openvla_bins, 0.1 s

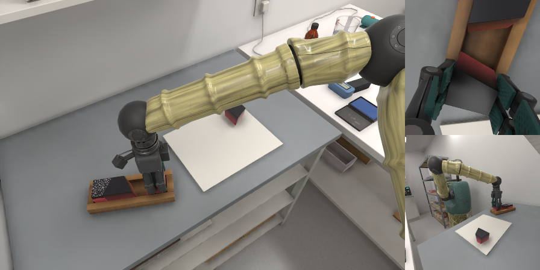R -129 119 735, 2 64 77, -15 -76 64, 54. Camera 1568, -2 -64 -76

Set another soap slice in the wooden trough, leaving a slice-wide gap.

128 129 129 128 128 128 100
